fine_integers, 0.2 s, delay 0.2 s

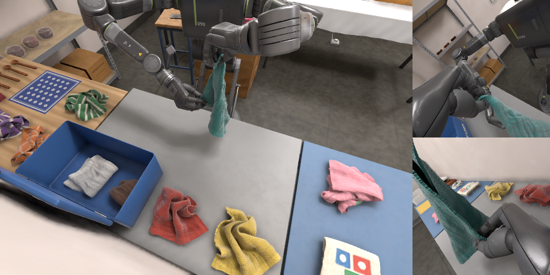R 475 70 977, -25 83 -50, 96 29 0, 1, tips 14 35 125, 17 51 126, 4 50 126, -13 47 122, -28 49 109. L 493 124 1181, -21 -28 -94, 56 75 -35, 0, tips 14 -39 125, 19 -52 126, 5 -51 126, -13 -48 121, -27 -49 109. Base. Camera 969 207 1514, -53 -14 -84, -25 97 0
47493,7008,97651,-12995,-17586,-7587,51,1376,3526,12498,1664,5112,12552,410,5042,12574,-1275,4707,12183,-2785,4871,10948,49302,12433,118101,-9431,-28342,5036,0,1397,-3894,12518,1925,-5173,12589,453,-5102,12608,-1289,-4758,12119,-2744,-4876,10917,0,0,0

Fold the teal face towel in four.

47494,7010,97651,-12997,-17585,-7584,0,1750,6088,11509,1911,3660,11976,454,4348,12237,-1238,4760,12184,-2775,4919,10912,49285,12425,118123,-9433,-28339,5023,0,1752,-6448,11463,1943,-3675,11977,486,-4344,12230,-1286,-4742,12111,-2739,-4872,10917,2,-1,1
